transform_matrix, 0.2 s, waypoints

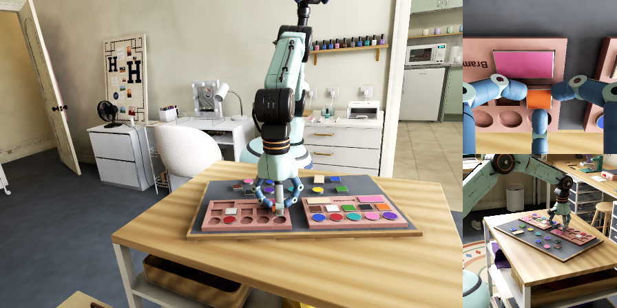R 97 -611 26, 0 0 -100, 99 -15 0, 29, tips 0 -24 132, 19 11 133, -19 11 132. Base. Camera 287 -1187 384, -44 84 -33, 89 44 -9
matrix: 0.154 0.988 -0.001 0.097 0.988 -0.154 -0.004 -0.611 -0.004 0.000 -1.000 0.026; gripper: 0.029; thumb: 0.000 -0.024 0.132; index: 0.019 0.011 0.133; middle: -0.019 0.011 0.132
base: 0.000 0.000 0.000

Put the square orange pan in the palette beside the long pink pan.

matrix: 0.154 0.988 -0.001 0.097 0.988 -0.154 -0.004 -0.610 -0.004 0.000 -1.000 0.024; gripper: 0.014; thumb: 0.000 -0.020 0.130; index: 0.013 0.006 0.129; middle: -0.014 0.008 0.130
